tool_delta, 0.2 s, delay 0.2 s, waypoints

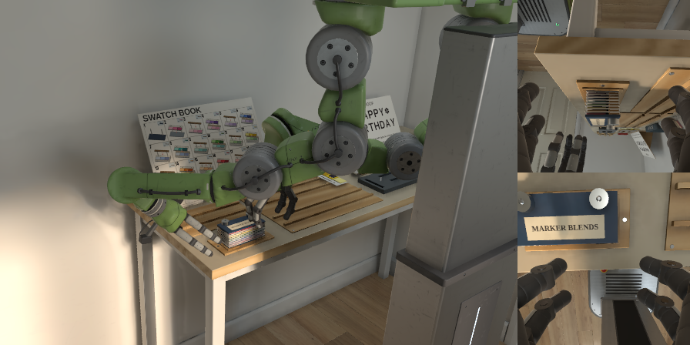R 54 626 1194, -6 99 9, 80 0 60, 70, tips 19 -43 145, 18 43 145, -18 43 145, -18 -43 145. L -128 652 1136, 57 70 43, -61 0 80, 126, tips 19 72 147, 18 -72 147, -18 -71 147, -18 71 147. Base. Camera 711, 2 39 92, 100 -4 0

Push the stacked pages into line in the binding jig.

R498500530500500500501t500500501i500500500m500500499r500500500 L500500500500498500500i500500500m500500500r500500500
